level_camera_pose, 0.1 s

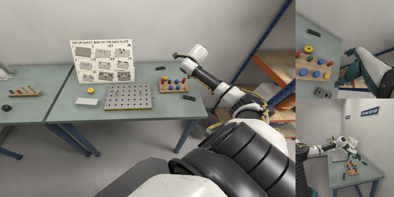R 263 507 649, 12 99 8, 24 -11 96, 96, tips 15 -12 123, 24 105 124, 6 106 125, -10 40 66, -22 39 60. Base. Head -35 50. Camera 679, 0 77 63, 100 0 0
R566627412512599508524489596096t500500500i500500500m500500500r500500500l500500500 B500500500 E500500

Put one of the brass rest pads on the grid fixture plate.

R566630410505600503538495593096i499500500r500499500l501500500
